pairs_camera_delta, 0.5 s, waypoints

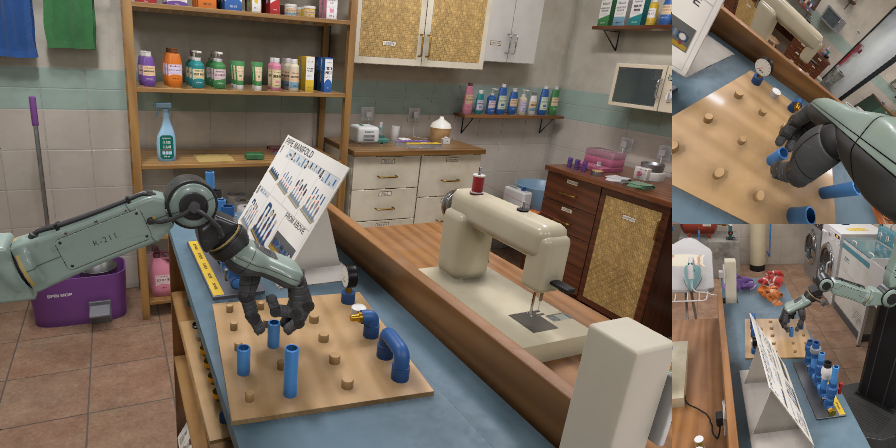R -106 168 881, -3 94 33, 96 -7 28, 27, tips 19 32 148, 31 78 150, 8 80 149, -13 49 79. Camera 500, 6 -95 -32

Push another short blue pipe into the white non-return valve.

position x=+0 y=+2 z=+1 rotation rx=+0.4 ry=-0.3 rz=-0.6 grip=-16 thumb thumb_x=+0 thumb_y=+7 thumb_z=+0 index index_x=+0 index_y=-11 index_z=-1 middle middle_x=+0 middle_y=-8 middle_z=+0 ring ring_x=+0 ring_y=+0 ring_z=+0
